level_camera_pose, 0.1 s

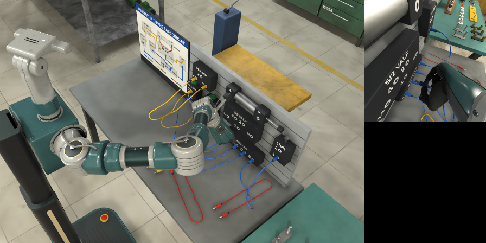R 193 1122 930, 18 88 45, 61 26 -75, 0, tips 18 36 106, 19 56 107, 7 45 63, -10 43 56, -22 42 50. Base. Camera 1277, 0 74 67, 100 0 0
R548781482518588545561526425000t500500500i500500500m500500500r500500500l500500500 B500500500

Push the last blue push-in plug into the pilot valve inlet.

R550781483518588545561526425000t502512493i502488492m500500499l501500500
